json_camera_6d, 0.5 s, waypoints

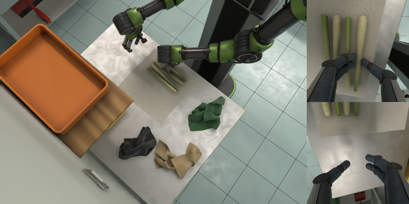R -105 -290 1378, -11 41 91, -65 66 -38, 36, tips 0 -27 146, 12 26 147, -12 26 146. L 89 -181 1409, -5 35 94, 66 -69 29, 10, tips 0 15 144, 12 -12 146, -12 -12 146. Base. Camera 2141, 0 -28 -96
{"right": {"position": [-0.105, -0.290, 1.378], "rotation": [0.754, 0.628, -0.193, -0.648, 0.662, -0.376], "gripper": 0.036, "thumb": [0.000, -0.027, 0.146], "index": [0.012, 0.026, 0.147], "middle": [-0.012, 0.026, 0.146]}, "left": {"position": [0.089, -0.181, 1.409], "rotation": [-0.746, -0.636, 0.197, 0.664, -0.689, 0.291], "gripper": 0.010, "thumb": [0.000, 0.015, 0.144], "index": [0.012, -0.012, 0.146], "middle": [-0.012, -0.012, 0.146]}, "base": [0.000, 0.000, 0.000]}

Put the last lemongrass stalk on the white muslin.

{"right": {"position": [-0.105, -0.290, 1.378], "rotation": [0.754, 0.628, -0.193, -0.648, 0.662, -0.376], "gripper": 0.036, "thumb": [0.000, -0.027, 0.145], "index": [0.012, 0.026, 0.147], "middle": [-0.012, 0.027, 0.146]}, "left": {"position": [0.080, -0.171, 1.406], "rotation": [-0.745, -0.637, 0.198, 0.665, -0.688, 0.292], "gripper": 0.000, "thumb": [0.000, 0.006, 0.141], "index": [0.012, -0.005, 0.144], "middle": [-0.012, -0.005, 0.144]}, "base": [0.000, 0.000, 0.000]}
